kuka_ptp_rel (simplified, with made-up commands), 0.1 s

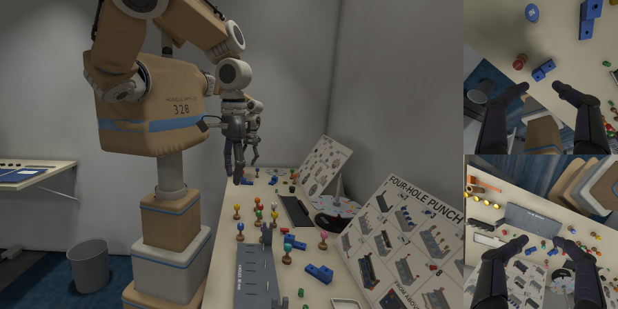R joints 130 32 -126 120 -63 22 48, 344 -249 1089, 1 0 -100, -57 82 0, 40, tips 0 -29 146, 0 28 147. L joints 79 91 -108 114 -63 -4 -92, 198 479 904, -5 -12 -99, 92 -38 0, 38, tips 0 27 146, 0 -27 146. Torso joints 599. Base. Camera 519 -790 1291, -30 92 -26, 95 32 1

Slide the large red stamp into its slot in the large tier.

R: PTP_REL {A1 -0.04, A2 -0.02, A3 -0.03, A4 -0.11, A5 0.00, A6 0.02, A7 -0.08}
R: GRIP(40.4)
L: PTP_REL {A1 -1.73, A2 1.28, A3 -1.63, A4 -3.23, A5 3.13, A6 2.55, A7 -2.07}
L: GRIP(37.7)
